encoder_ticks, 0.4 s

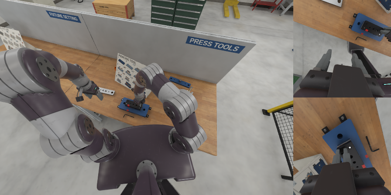R joints -32 41 35 85 0 20 167, 394 16 88, 0 0 -100, -71 71 0, 11. L joints 20 5 18 115 0 41 -34, 359 296 314, 1 0 -100, -25 -97 -1, 66. Torso joints 854. Base. Camera 9 -4 863, 50 -5 -86, -9 -100 0
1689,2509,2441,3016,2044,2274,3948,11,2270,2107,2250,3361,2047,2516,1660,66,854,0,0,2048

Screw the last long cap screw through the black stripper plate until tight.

1689,2511,2441,3015,2044,2274,3948,26,2270,2107,2250,3361,2047,2516,1660,66,854,0,0,2048
